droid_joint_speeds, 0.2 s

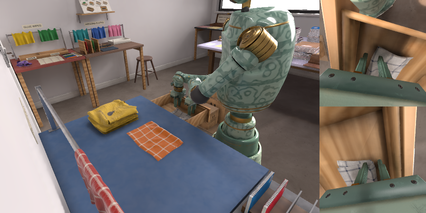R joints 7 0 -8 98 140 115 12, 391 -201 687, 6 -1 -100, -68 -74 -3, 28. L joints 48 -6 -97 78 65 -94 78, 291 -104 685, 7 -3 -100, 67 74 3, 29. Torso joints 323. Base. Camera 325 1016 1376, 14 -86 -50, -99 -14 -4

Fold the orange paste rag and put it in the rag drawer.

[-0.01, 0.04, -0.01, 0.09, -0.03, 0.12, -0.05, 0.74, 0.02, 0.00, 0.02, 0.07, 0.05, -0.08, 0.06, 0.74, 0.000, 0.000, 0.000, 0.00]
